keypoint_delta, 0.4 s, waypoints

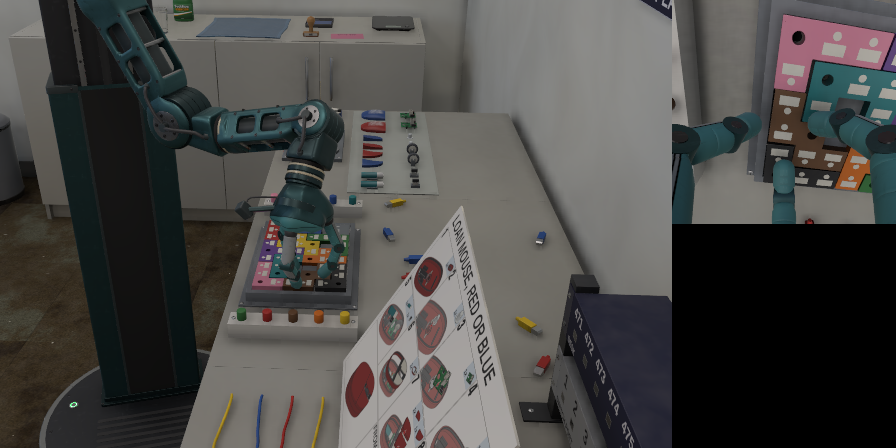R -49 635 1021, 2 100 0, 41 -1 91, 42, tips 0 -29 152, 26 15 152, -25 14 152. Base. Camera 687, 0 47 88, 100 0 0

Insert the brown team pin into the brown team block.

R500491496503500509494500491t500505500i495498500m504498500 B500500500
